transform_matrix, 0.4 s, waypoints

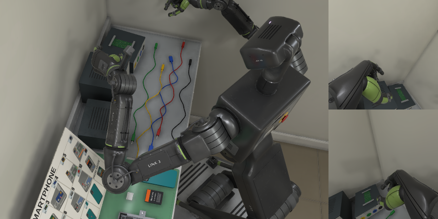R 579 -146 282, 30 70 -65, 95 -26 15, 10, tips 16 28 124, 16 62 125, 6 44 74, -10 40 66, -21 39 60. L 517 221 346, 47 -70 -53, -86 -49 -12, 38, tips 15 -10 124, 15 -83 126, 6 -44 75, -10 -40 66, -21 -39 60. Base. Camera -184 754 1345, 33 -43 -84, -70 -71 8
right matrix: 0.063 0.953 0.295 0.579 0.662 -0.262 0.703 -0.146 0.747 0.151 -0.647 0.282; gripper: 0.010; thumb: 0.016 0.028 0.124; index: 0.016 0.062 0.125; middle: 0.006 0.044 0.074; ring: -0.010 0.040 0.066; little: -0.021 0.039 0.060
left matrix: 0.172 -0.865 0.472 0.517 -0.518 -0.487 -0.703 0.221 0.838 -0.123 -0.532 0.346; gripper: 0.038; thumb: 0.015 -0.010 0.124; index: 0.015 -0.083 0.126; middle: 0.006 -0.044 0.075; ring: -0.010 -0.040 0.066; little: -0.021 -0.039 0.060
base: 0.000 0.000 0.000

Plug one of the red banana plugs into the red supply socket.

right matrix: -0.029 0.961 0.276 0.584 0.851 -0.121 0.512 -0.141 0.525 0.249 -0.814 0.262; gripper: 0.014; thumb: 0.015 0.026 0.125; index: 0.015 0.067 0.126
left matrix: 0.156 -0.907 0.392 0.530 -0.686 -0.385 -0.618 0.218 0.711 -0.173 -0.682 0.321; gripper: 0.031; thumb: 0.015 -0.015 0.124; index: 0.015 -0.076 0.126; middle: 0.006 -0.043 0.075
